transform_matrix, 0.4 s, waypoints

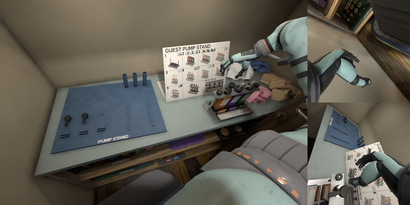R 293 -558 1076, -2 -3 -100, 82 57 -4, 42, tips 13 12 105, 20 66 106, 5 66 106. L 24 326 527, -48 23 -85, -86 5 50, 39, tips 13 -4 104, 12 -75 105, 6 -36 62. Base. Head -31 46. Camera 108 -44 1391, 52 -36 -77, -52 -85 5
right matrix: -0.571 0.820 -0.023 0.293 0.821 0.571 -0.030 -0.558 -0.012 -0.036 -0.999 1.076; gripper: 0.042; thumb: 0.013 0.012 0.105; index: 0.020 0.066 0.106; middle: 0.005 0.066 0.106
left matrix: -0.156 -0.863 -0.481 0.024 -0.972 0.046 0.233 0.326 -0.179 0.503 -0.846 0.527; gripper: 0.039; thumb: 0.013 -0.004 0.104; index: 0.012 -0.075 0.105; middle: 0.006 -0.036 0.062
base: 0.000 0.000 0.000
head: -0.548 0.803

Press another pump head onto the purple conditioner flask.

right matrix: -0.563 0.826 -0.020 0.354 0.827 0.562 -0.020 -0.425 -0.005 -0.028 -1.000 1.042
left matrix: -0.156 -0.863 -0.481 0.024 -0.972 0.046 0.232 0.325 -0.178 0.504 -0.845 0.527
